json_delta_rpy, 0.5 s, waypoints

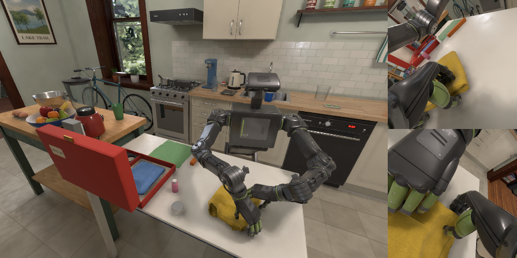R 605 -79 820, -8 -15 -98, 45 88 -17, 48, tips 15 15 124, 21 78 125, 4 78 125, -12 79 122, -28 81 109. L 497 -23 820, -8 -17 -98, 45 87 -18, 43, tips 15 -18 124, 21 -76 125, 4 -76 125, -13 -77 122, -28 -79 109. Base. Camera 1088 -211 1469, -88 -14 -45, -17 99 1

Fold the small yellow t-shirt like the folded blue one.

{"right": {"position": {"x": -1.3, "y": -3.3, "z": -3.5}, "rotation": {"roll": -1.8, "pitch": 0.4, "yaw": 0.0}, "grip": 0.38, "thumb": {"thumb_x": 0.1, "thumb_y": 6.4, "thumb_z": 0.1}, "index": {"index_x": 0.0, "index_y": -6.5, "index_z": 0.0}, "middle": {"middle_x": 0.0, "middle_y": -6.3, "middle_z": 0.0}, "ring": {"ring_x": 0.0, "ring_y": -7.4, "ring_z": 0.0}, "little": {"little_x": -0.1, "little_y": -9.1, "little_z": 0.0}}, "left": {"position": {"x": -2.0, "y": -3.0, "z": -2.1}, "rotation": {"roll": -2.6, "pitch": 1.7, "yaw": 0.0}, "grip": 0.34, "thumb": {"thumb_x": -0.1, "thumb_y": -4.3, "thumb_z": 0.0}, "index": {"index_x": 0.0, "index_y": 7.3, "index_z": 0.0}, "middle": {"middle_x": 0.0, "middle_y": 7.2, "middle_z": 0.0}, "ring": {"ring_x": 0.0, "ring_y": 7.4, "ring_z": 0.0}, "little": {"little_x": 0.0, "little_y": 8.6, "little_z": 0.0}}, "base": {"forward": 0.0, "left": -0.2, "turn_left": 0.0}}
